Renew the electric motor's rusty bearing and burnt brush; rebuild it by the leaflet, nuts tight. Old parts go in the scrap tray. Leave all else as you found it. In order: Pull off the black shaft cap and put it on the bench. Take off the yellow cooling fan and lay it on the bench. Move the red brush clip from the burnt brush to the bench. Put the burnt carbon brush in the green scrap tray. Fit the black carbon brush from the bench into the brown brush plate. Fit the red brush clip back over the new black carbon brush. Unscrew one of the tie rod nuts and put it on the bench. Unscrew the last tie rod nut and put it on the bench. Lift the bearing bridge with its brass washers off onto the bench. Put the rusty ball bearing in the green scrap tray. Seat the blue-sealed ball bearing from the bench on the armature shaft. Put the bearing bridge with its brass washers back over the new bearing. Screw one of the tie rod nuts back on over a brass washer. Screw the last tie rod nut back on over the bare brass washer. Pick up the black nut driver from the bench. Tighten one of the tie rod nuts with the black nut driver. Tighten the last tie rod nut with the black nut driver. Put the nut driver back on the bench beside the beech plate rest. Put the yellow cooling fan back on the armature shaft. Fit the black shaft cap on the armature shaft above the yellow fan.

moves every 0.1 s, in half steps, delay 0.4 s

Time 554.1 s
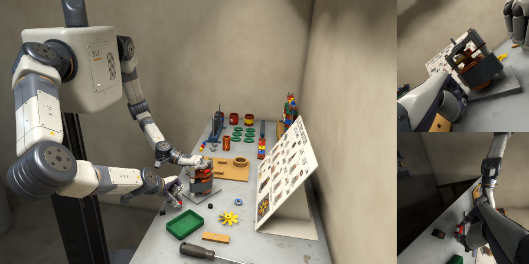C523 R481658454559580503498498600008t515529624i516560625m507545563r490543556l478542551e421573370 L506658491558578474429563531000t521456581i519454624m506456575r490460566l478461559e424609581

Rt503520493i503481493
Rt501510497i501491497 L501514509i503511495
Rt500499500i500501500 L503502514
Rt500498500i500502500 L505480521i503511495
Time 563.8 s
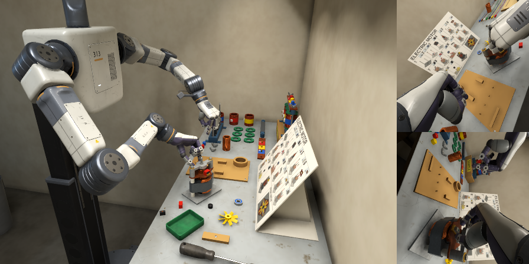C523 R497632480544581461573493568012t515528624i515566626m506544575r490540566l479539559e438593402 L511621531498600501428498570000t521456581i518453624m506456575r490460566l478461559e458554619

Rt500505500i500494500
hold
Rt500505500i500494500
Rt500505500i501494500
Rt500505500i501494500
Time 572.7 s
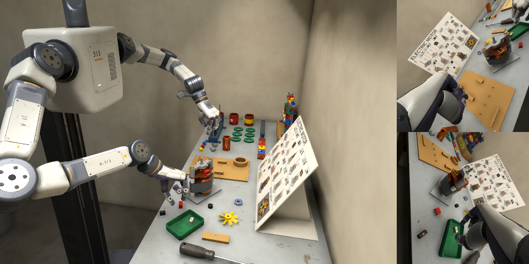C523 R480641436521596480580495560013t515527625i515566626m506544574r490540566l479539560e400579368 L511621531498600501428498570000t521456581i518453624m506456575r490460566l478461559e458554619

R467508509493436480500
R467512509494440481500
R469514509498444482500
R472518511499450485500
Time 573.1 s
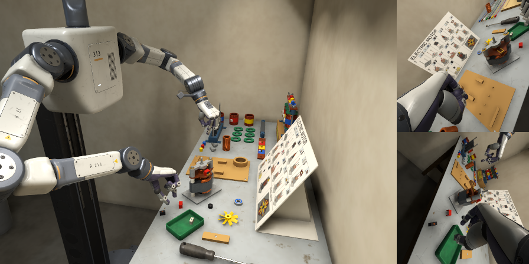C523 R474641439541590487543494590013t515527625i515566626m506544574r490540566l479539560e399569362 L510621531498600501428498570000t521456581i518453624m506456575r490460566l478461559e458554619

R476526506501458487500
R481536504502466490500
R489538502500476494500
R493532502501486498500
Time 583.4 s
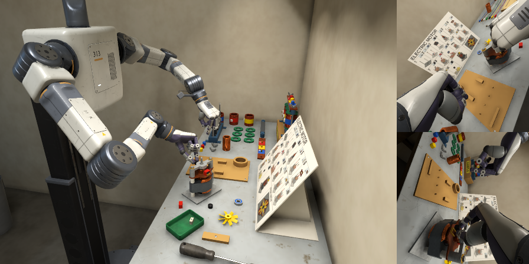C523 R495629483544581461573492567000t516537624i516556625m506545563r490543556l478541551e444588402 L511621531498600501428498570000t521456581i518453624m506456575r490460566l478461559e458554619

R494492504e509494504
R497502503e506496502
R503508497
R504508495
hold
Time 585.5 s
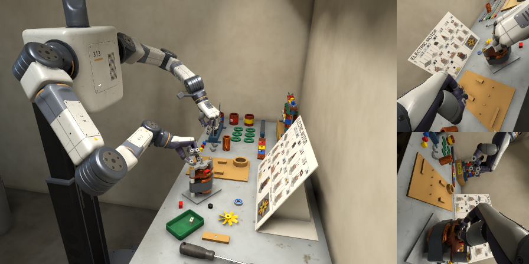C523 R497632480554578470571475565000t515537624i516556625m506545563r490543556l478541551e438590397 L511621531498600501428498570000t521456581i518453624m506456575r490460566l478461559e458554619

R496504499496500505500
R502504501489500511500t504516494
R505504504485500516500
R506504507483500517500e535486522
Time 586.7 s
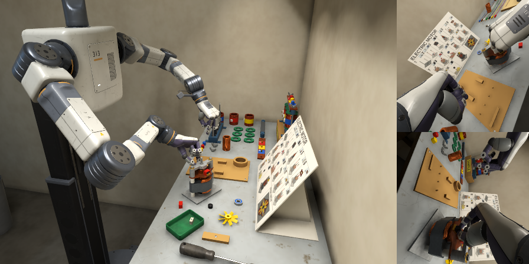C523 R497633480545580461573492568000t513537624i516556625m506545563r490543556l478541551e444587401 L510621530498600501428498570000t521456581i518453624m506456575r490460566l478461559e458554619

R499496502
R498494506
R497494507
R495496509
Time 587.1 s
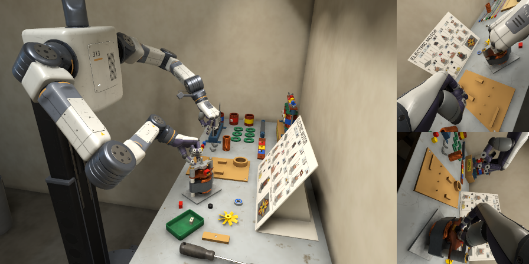C523 R498633480544580461573493568000t514536624i516556625m506545563r490543556l478541551e444587401 L510621530498600501428498570000t521456581i518453624m506456575r490460566l478461559e458554619

R492496510
R493496508
R496494505
R497492503
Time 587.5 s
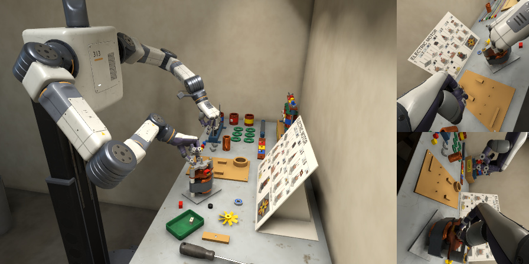C523 R497632481544581461573493568000t516536624i516556625m506545563r490543556l478541551e444587401 L511621531498600501428498570000t521456581i518453624m506456575r490460566l478461559e458554619

R497490503
R499492502
hold
hold
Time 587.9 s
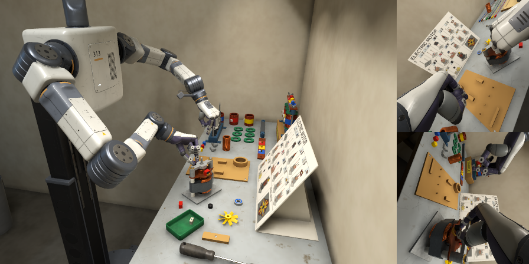C523 R496631482544581461573493568000t516536624i516556625m506545563r490543556l478541551e444588402 L511621531498600501428498570000t521456581i518453624m506456575r490460566l478461559e458554619

hold
R500492500
R498484499
R497484503
R494492504
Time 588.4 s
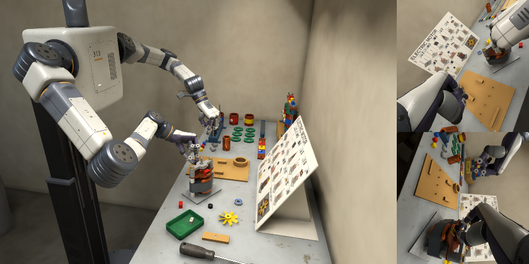C523 R496630483544581461573493568000t516536624i516556625m506545563r490543556l478541551e445588402 L511621531498600501428498570000t521456581i518453624m506456575r490460566l478461559e458554619

R497500503
R503508499
Rt502518494
hold
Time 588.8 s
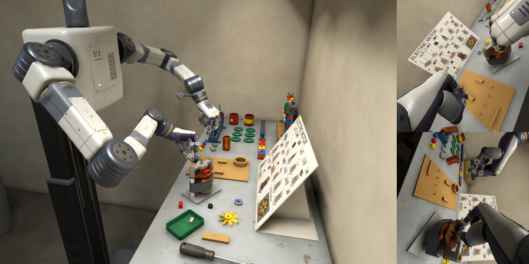C523 R495627483544581461573493568000t516536624i516556625m506545563r490543556l478541551e445587403 L510621531498600501428498570000t521456581i518453624m506456575r490460566l478461559e458554619

hold
R501508496
R504514495
R502518494503500497500
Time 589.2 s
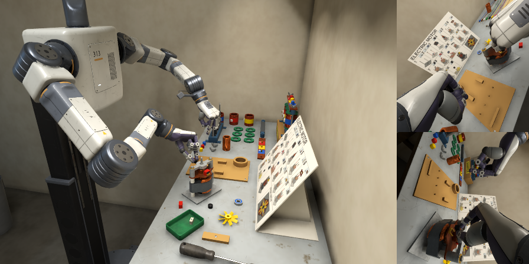C523 R495628483544581461573493568000t516536624i516556625m506545563r490543556l478541551e445588403 L511621531498600501428498570000t521456581i518453624m506456575r490460566l478461559e458554619

R501516496507500494500e493502491
R500512496507500492500
R503506493508500490500
R504502491511500489500
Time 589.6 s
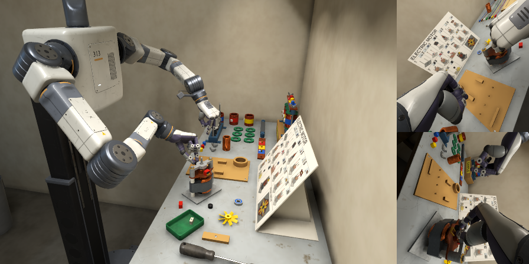C523 R496630482545581461573492568000t516536624i516556625m506545563r490543556l478541551e444588402 L511621531498600501428498570000t521456581i518453624m506456575r490460566l478461559e458554619

R504500489511500489500
R504500489511500489500
R504502491511500489500
R502504494507500492500
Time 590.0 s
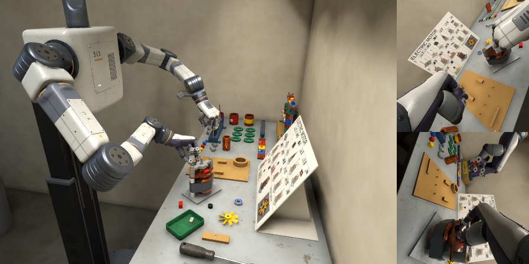C523 R496632481550580466572483567000t516536624i516556625m506545563r490543556l478541551e441589399 L511621531498600501428498570000t521456581i518453624m506456575r490460566l478461559e458554619

R501504498504500495500
R497504497
R496504494
R499504497494500504500
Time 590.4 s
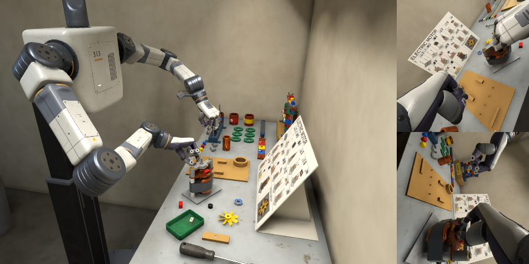C523 R497632479556578472571474565000t515536624i516556625m506545563r490543556l478541551e437590396 L510621531498600501428498570000t521456581i518453624m506456575r490460566l478461559e458554619

R502504501489500511500
R503504503485500516500
R504506506485500518500
R506506507485500516500
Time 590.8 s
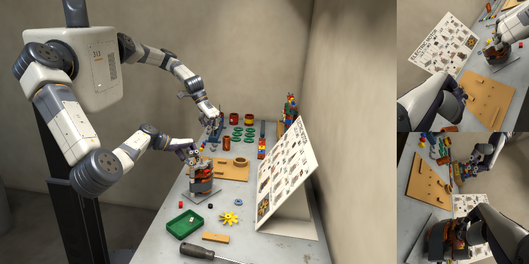C523 R497632479556578471571474566000t515537624i516556625m506545563r490543556l478541551e437590395 L510621531498600501428498570000t521456581i518453624m506456575r490460566l478461559e458554619

R504508506488500515500
hold
R502508501496500505500
hold
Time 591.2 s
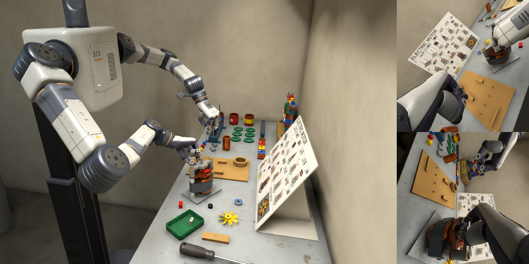C523 R497632480548580464573487568000t515537624i516556625m506545563r490543556l478541551e442588399 L510621531498600501428498570000t521456581i518453624m506456575r490460566l478461559e458554619

hold
R501502498
R500498500
R499496502
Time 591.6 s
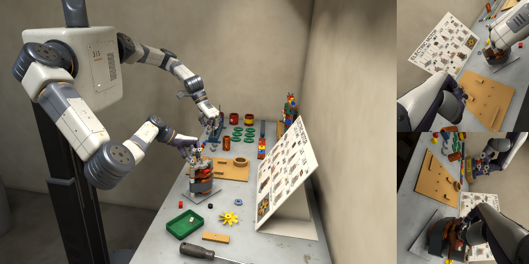C523 R497632480545580461573492568000t514537624i516556625m506545563r490543556l478541551e444588401 L510621531498600501428498570000t521456581i518453624m506456575r490460566l478461559e458554619

R498496506
R495496509e507498505
R492496510e506498507
R493494508
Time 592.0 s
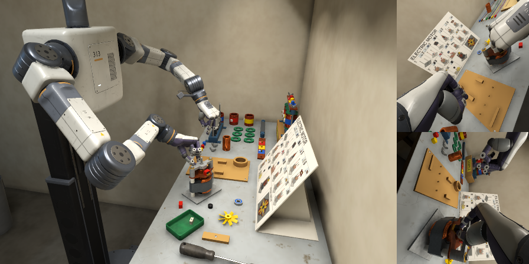C523 R497632480544580460573493568000t515537624i516556625m506545563r490543556l478541551e444588401 L511621531498600501428498570000t521456581i518453624m506456575r490460566l478461559e458554619

R493494506
R497492503
R497490501
R500492500
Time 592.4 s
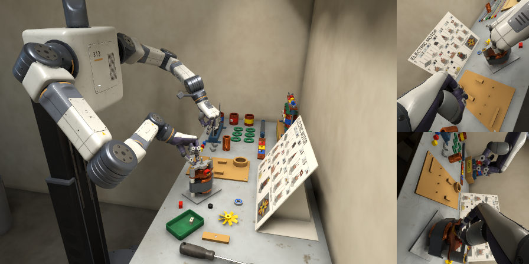C523 R496631482544580461573493568000t515537624i516556625m506545563r490543556l478541551e445587402 L511621531498600501428498570000t521456581i518453624m506456575r490460566l478461559e458554619

hold
hold
hold
R504504495506500496500
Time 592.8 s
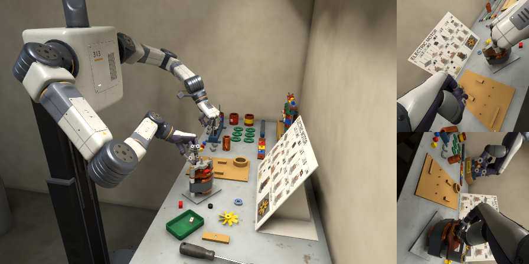C523 R495630482544581461573493568000t515537624i516556625m506545563r490543556l478541551e445587402 L511621531498600501428498570000t521456581i518453624m506456575r490460566l478461559e458554619

R507510492513500494500
R508512486521500495500
R506510485526498495500
R503508486521498495500
R501506492514498497500
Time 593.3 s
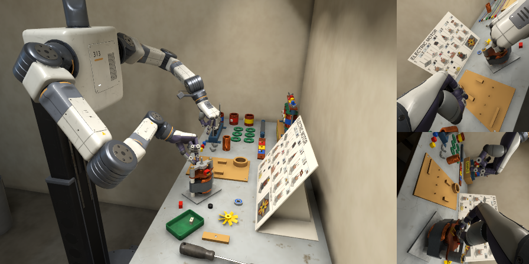C523 R496630482546581464573489568000t515537624i516556625m506545563r490543556l478541551e443588400 L511621531498600501428498570000t521456581i518453624m506456575r490460566l478461559e458554619

R501504498508500497500
R500506500503500499500
R499506497
R500504496
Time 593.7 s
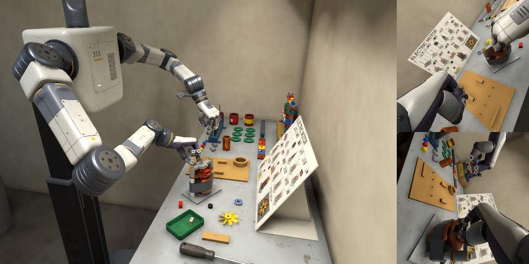C523 R497632479549584476572477566000t515537624i516556625m506545563r490543556l478541551e437588394 L510621530498600501428498570000t521456581i518453624m506456575r490460566l478461559e458554619

R501504498493500508500e518490505
R504502500486500514500
R507502503481500516500
R509502504481500516500
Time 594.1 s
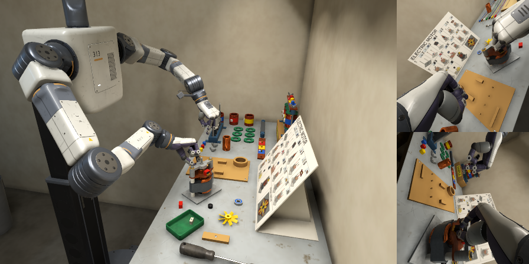C523 R497632479550584477571476566000t515537624i516556625m506545563r490543556l478541551e437588393 L510621531498600501428498570000t521456581i518453624m506456575r490460566l478461559e458554619

R508504501483502506500
R508504497486502497500
R503504497489500494500
R504504495492500493500
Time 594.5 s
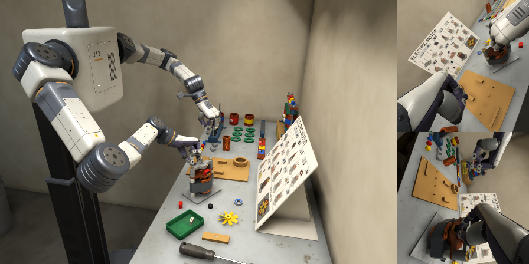C523 R497632480541585468573490568000t515537624i516556625m506545563r490543556l478541551e443586397 L510621531498600501428498570000t521456581i518453624m506456575r490460566l478461559e458554619

R503506497492500493500
R501508498492500493500
R501510498
R501512498
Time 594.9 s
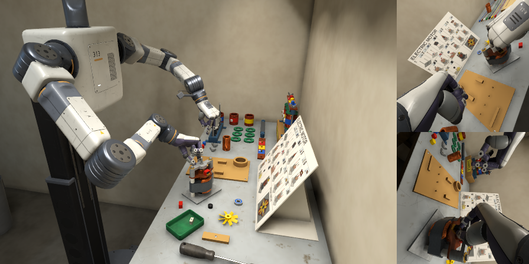C523 R498632479544581462573493568000t517537624i516556625m506545563r490543556l478541551e444586399 L510621531498600501428498570000t521456581i518453624m506456575r490460566l478461559e458554619

hold
hold
hold
R501506498
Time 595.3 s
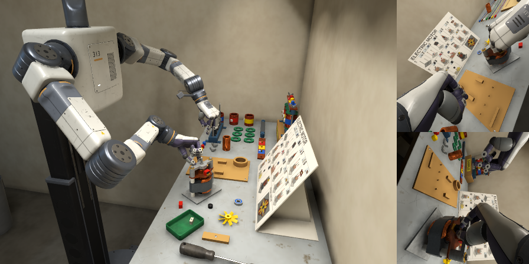C523 R498633479547578459573492568000t516537624i516556625m506545563r490543556l478541551e444587400 L510621531498600501428498570000t521456581i518453624m506456575r490460566l478461559e458554619

R498502499503500499500
R499500497504500495500
R499500497507500494500
R499500497507500494500
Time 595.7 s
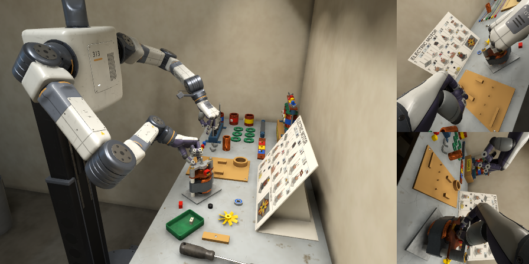C523 R498632479547578459573492568000t516537624i516556625m506545563r490543556l478541551e444587401 L510621531498600501428498570000t521456581i518453624m506456575r490460566l478461559e458554619

R500500496507500494500e495498490
R501502496
hold
Rt501517494
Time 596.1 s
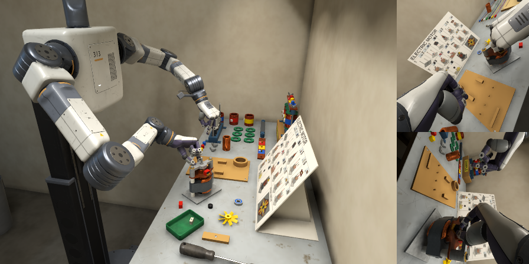C523 R498632479550578462572487568000t516537624i516556625m506545563r490543556l478541551e442588399 L510621531498600501428498570000t521456581i518453624m506456575r490460566l478461559e458554619

hold
hold
R504502495501500496500
R502504494505500493500
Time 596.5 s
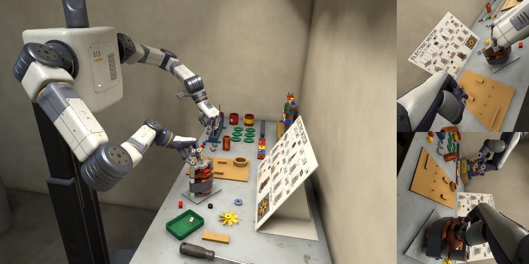C523 R498632479551578464572484568000t516537624i516556625m506545563r490543556l478541551e442587398 L510621531498600501428498570000t521456581i518453624m506456575r490460566l478461559e458554620

R501504492
R501504492
R501504492
R501504492
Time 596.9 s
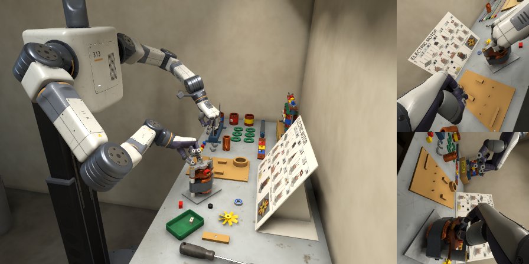C523 R498632479553577465572482567000t516537624i516556625m506545563r490543556l478541551e441588398 L510621531498600501428498570000t521456581i518453624m506456575r490460566l478461559e458554620

R501504492497500503500
R503504493493500506500
R504504495492502510500
R505506498491502512500
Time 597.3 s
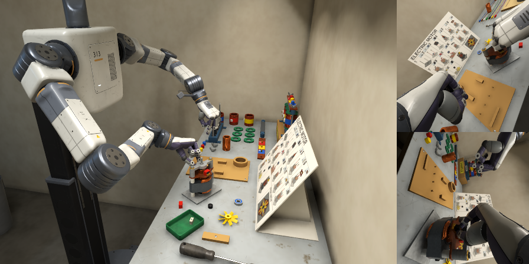C523 R498633479554577466571481567000t516537624i516557625m506545563r490543556l478541551e441588397 L510621531498600501428498570000t521456581i518453624m506456575r490460566l478461559e458554620

R504508500490502509500
R504510500491500507500
R504510500
R503510499499500504500
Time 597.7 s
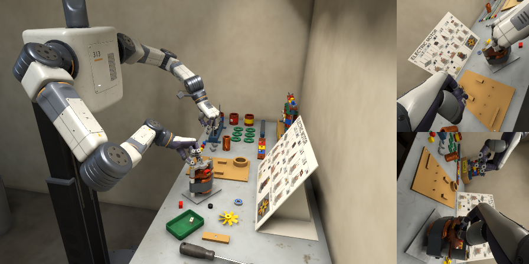C523 R498633479549578462572487568000t516538624i516557625m506545563r490543556l478541551e443587398 L510621531498600501428498570000t521456581i518453624m506456575r490460566l478461559e458554619

R503510499
hold
hold
R501504498503488499500t501515494i503484494
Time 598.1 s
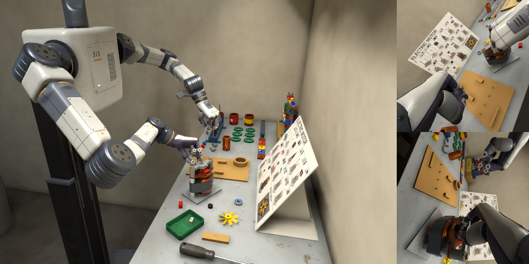C523 R498633479547578459572492568000t515537624i516557625m506545563r490543556l478541551e444587400 L510621531498600501428498570000t521456581i518453624m506456575r490460566l478461559e458554619

R499500497504478495500t501514495
R500500496508480490500i502485495
R499498497511490489500t500514495i502486495
R501500498513498488500
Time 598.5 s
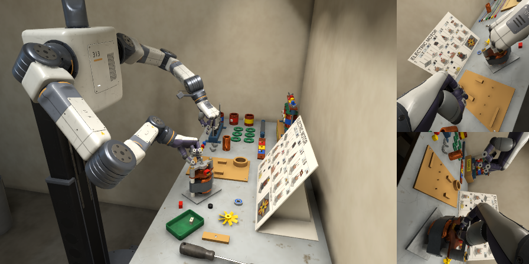C523 R498633479548578461571491570000t515537624i516557625m506545563r490543556l478541551e444586399 L510621531498600501428498570000t521456581i518453624m506456575r490460566l478461559e458554619

R501502496511500489500
Rt500513496i502487495
R501504496
R502504494501500498500
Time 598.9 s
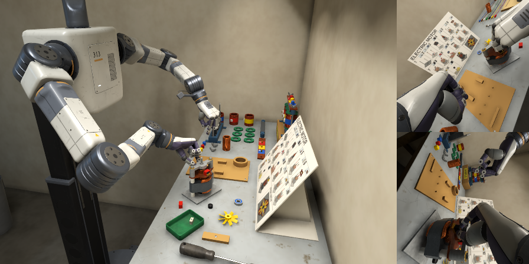C523 R498632479557577470564482575000t516537624i516556626m506545563r490543556l478541551e440586394 L510621531498600501428498570000t521456581i518453624m506456575r490460566l478461559e458554620

R500502494e500494496
R498502493
R498502493
R498504493497500503500
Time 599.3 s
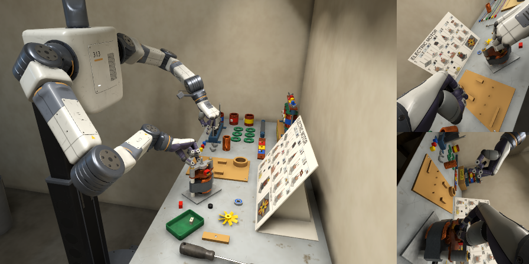C523 R498632479560576473563477574000t515537624i516557626m506545563r490543556l478541551e438587393 L510621531498600501428498570000t521456581i518453624m506456575r490460566l478461559e458554620

R500504494493500506500
R503504497492500510500
R504504500489502511500
R506506500489502513500
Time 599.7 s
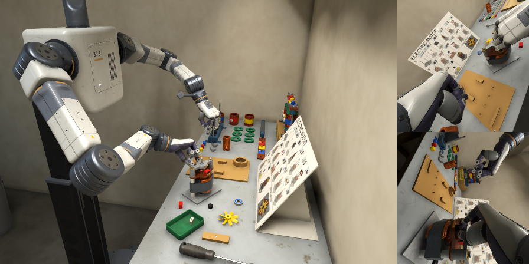C523 R497633478559576473563478575000t515537624i516557626m506545563r490543556l478541551e438586392 L510621531498600501428498570000t521456581i518453624m506456575r490460566l478461559e458554619

R506506500489500511500
R506508502492500510500
R506510502495500507500
R504510501496500505500
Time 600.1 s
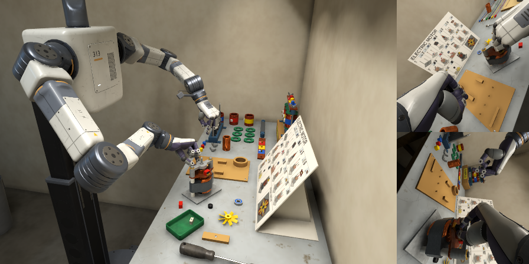C523 R497633479554577468564487575000t515537624i516557626m506545563r490543556l478541551e442585394 L510621531498600501428498570000t521456581i518453624m506456575r490460566l478461559e458554619

hold
hold
R503504499
R502500501
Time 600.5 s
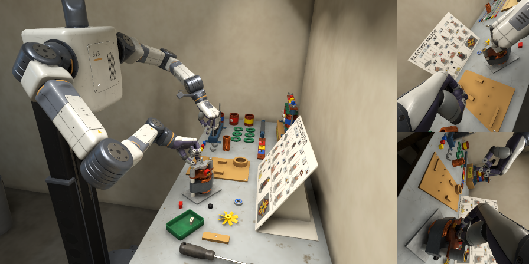C523 R498633479551578465565492576000t514537624i516556625m506545563r490543556l478541551e444584396 L510621531498600501428498570000t521456581i518453624m506456575r490460566l478461559e458554619

hold
Rt502510497i502490497
R500502500t500503499i500497499
Rt500499500i500501500
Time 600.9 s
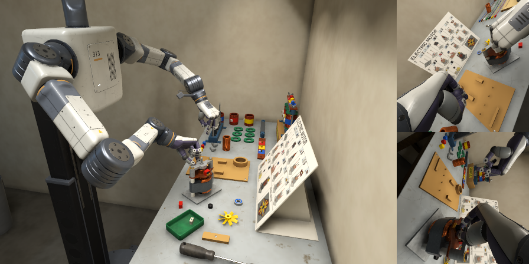C523 R498633479551578464565493576000t514537624i516556625m506545563r490543556l478541551e444584396 L510621531498600501428498570000t521456581i518453624m506456575r490460566l478461559e458554619

Rt499497500i499503500
Rt500495500i500505500
Rt500493500i499507500m500498503r500498503l500499501
Rt500495500m500499504r500497504l501498505
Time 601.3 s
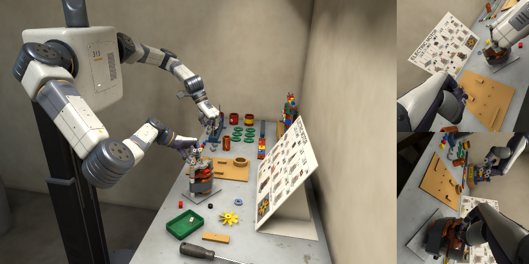C523 R498633479551578464565493576001t515535625i516557626m506545563r490543556l478541551e444584396 L510621531498600501428498570000t521456581i518453624m506456575r490460566l478461559e458554619

Rt500498500i499503500m500500506r500498507l500499504
Rt501500500m500500504
Rm500498505r500500504l500500502
Rm500498504
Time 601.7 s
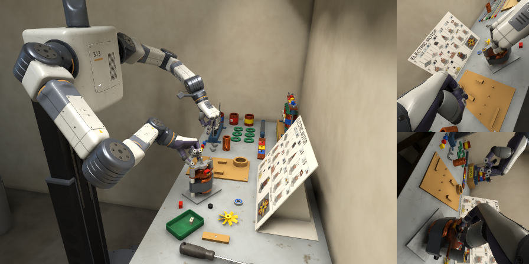C523 R498633479550579464565493576010t514529625i515564626m506544565r490541559l478540553e444584396 L511621531498600501428498570000t521456581i518453624m506456575r490460566l478461559e458554619

Ri500499500m500500505r500500502
R497500503m500500502r500500502l501500502
R493498506m500501501
R492498510m500501501
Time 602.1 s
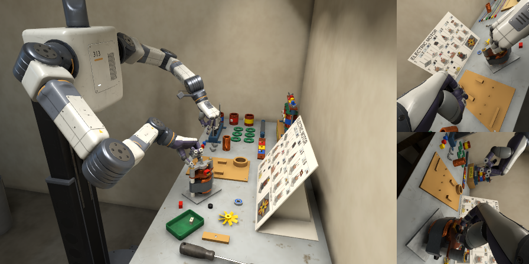C523 R498633479550579464565493576010t515529625i515565626m507542571r490540564l478540556e444584396 L511621531498600501428498570000t521456581i518453624m506456575r490460566l478461559e458554619

R495498507l500500501
hold
hold
R497486503
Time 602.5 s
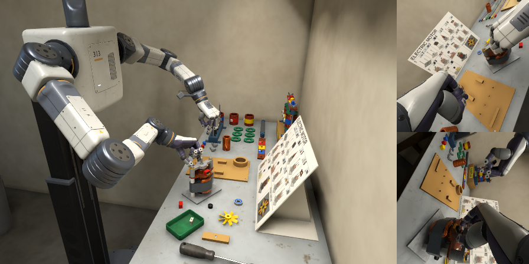C523 R497633480550579464565493576010t515529625i515564626m507543574r490540566l479540558e444584397 L510621531498600501428498570000t521456581i518453624m506456575r490460566l478461559e458554619

R493470508t500495500i500505500e512490502
R493448506500498500500t500493500i500507500e519480496
R495432502500494500500e521470489
R498408495500490500500e523456479
R495392492499488502500e524444471
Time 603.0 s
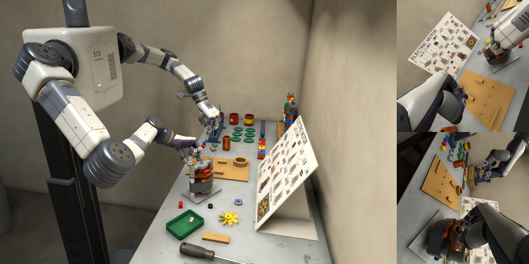C523 R496631481551579464564493576011t515529625i515564626m507544574r490540566l478540559e445584397 L511621531498600501428498570000t521456581i518453624m506456575r490460566l478461559e458554619

R492378482499484502500e521430461
R485374471499478502500e510416446
R475386448499472502500e480408413
R462410426499466502500
